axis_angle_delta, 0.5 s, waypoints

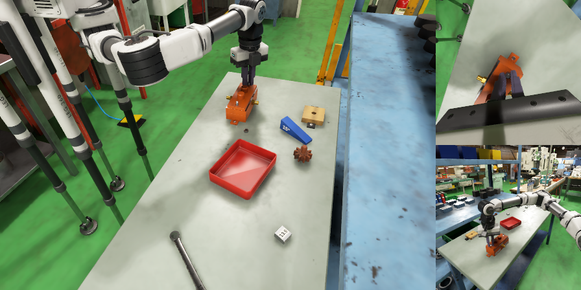R 692 88 69, 0 -1 -100, 76 65 -1, 12. Base. Camera 820 -701 536, -22 69 -69, 96 26 -4

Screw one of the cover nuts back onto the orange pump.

position: 0.0 0.1 -0.1; rotation: 0.00 -0.01 -1.00 63.3; gripper: 0.2
base: 0.0 0.0 0.0
